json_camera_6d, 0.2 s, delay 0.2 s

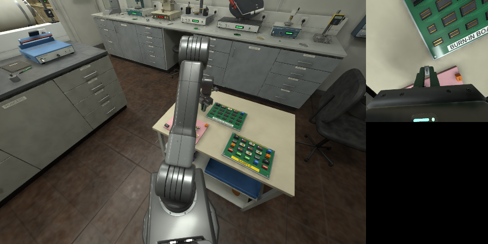R 150 -94 973, 0 66 75, 58 61 -54, 12. Base. Camera 737, 0 -66 -75
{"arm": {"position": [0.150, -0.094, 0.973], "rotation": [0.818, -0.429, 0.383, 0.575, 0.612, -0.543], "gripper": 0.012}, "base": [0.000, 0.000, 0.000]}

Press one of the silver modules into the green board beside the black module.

{"arm": {"position": [0.228, -0.109, 0.987], "rotation": [0.998, 0.048, -0.038, -0.061, 0.745, -0.664], "gripper": 0.000}, "base": [0.000, 0.000, 0.000]}
